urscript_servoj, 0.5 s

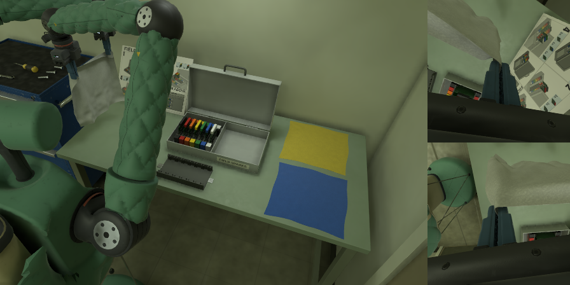R joints 145 4 -109 99 -37 74 160, 534 234 1228, 0 -1 -100, 99 14 0, 2. L joints 140 39 -125 95 126 -88 149, 763 234 1226, -1 0 -100, 97 26 -1, 2. Torso joints 563. Base. Camera -252 -603 1835, 70 22 -68, 33 -94 3
servoj([2.5238, 0.0625, -1.9073, 1.7280, -0.6383, 1.2991, 2.7890]) # right
rq_move(251) # right
servoj([2.4385, 0.6724, -2.1785, 1.6602, 2.2040, -1.5416, 2.5996]) # left
rq_move(250) # left
set_torso([0.563])
set_base([0.000, 0.000, 0.0000])

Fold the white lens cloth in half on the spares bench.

servoj([2.5225, 0.0630, -1.9059, 1.7296, -0.6381, 1.2967, 2.7876]) # right
rq_move(255) # right
servoj([2.4387, 0.6733, -2.1777, 1.6600, 2.2023, -1.5395, 2.5976]) # left
rq_move(244) # left
set_base([0.000, 0.000, 0.0003])
